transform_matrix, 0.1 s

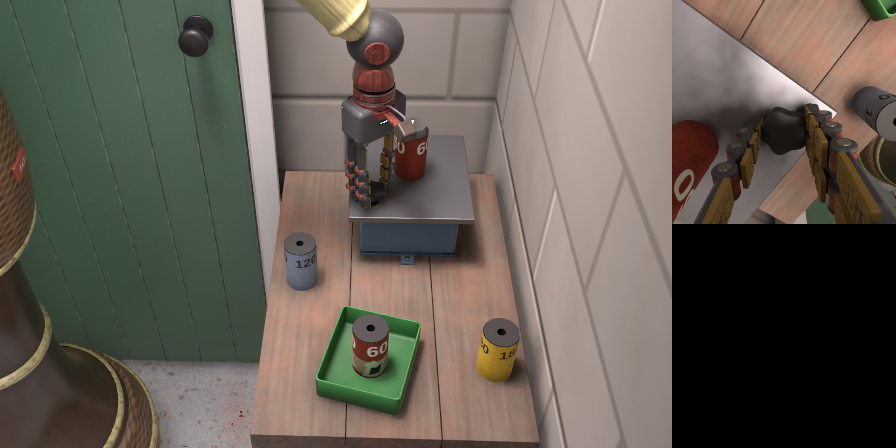R 769 -32 152, 1 0 -100, -86 -51 0, 39. Camera 641 -971 976, 5 72 -69, 100 -8 -1
matrix: 0.514 -0.858 0.008 0.769 -0.858 -0.514 -0.003 -0.032 0.007 -0.005 -1.000 0.152; gripper: 0.039

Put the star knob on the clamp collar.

matrix: 0.514 -0.858 0.009 0.770 -0.858 -0.514 -0.003 -0.032 0.007 -0.006 -1.000 0.154; gripper: 0.028
